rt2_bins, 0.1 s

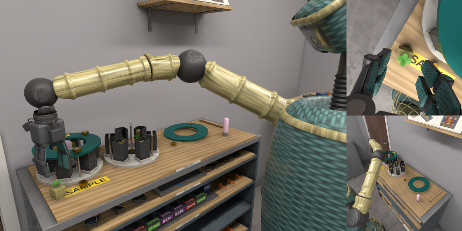R 747 358 1002, 0 -1 -100, 3 -100 1, 54. Base. Camera 46 690 1362, 56 -78 -28, -81 -59 0

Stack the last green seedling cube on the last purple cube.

0 129 128 122 128 128 128 131 128 128 128
